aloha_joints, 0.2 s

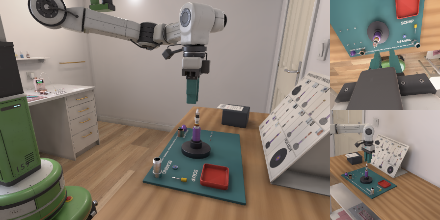R joints -41 77 83 83 -76 -95 -40, 862 -20 202, 0 0 -100, 0 -100 0, 23. Torso joints 482. Base. Camera 965 -584 340, -31 90 -29, 95 32 0
[-0.723, 1.347, 1.447, 1.441, -1.334, -1.657, -0.697, 0.24, 0.482, 0.000, 0.000, 0.000]

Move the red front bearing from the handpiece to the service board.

[-0.746, 1.339, 1.447, 1.392, -1.320, -1.644, -0.625, 0.24, 0.482, 0.000, 0.000, 0.000]
